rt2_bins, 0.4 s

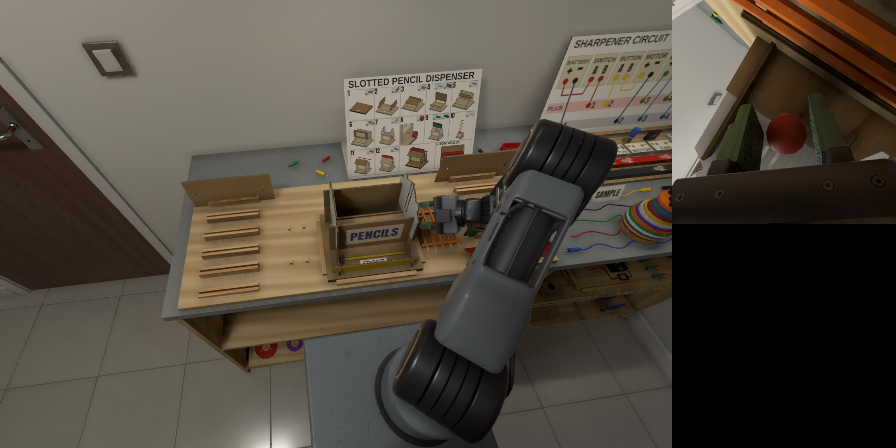R 470 -130 89, 39 81 -44, -74 0 -67, 43. Base. Head -8 55. Camera 11 156 753, 57 -8 -82, -14 -99 0

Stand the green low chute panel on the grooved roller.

0 128 123 129 128 128 128 135 128 128 128 128 128
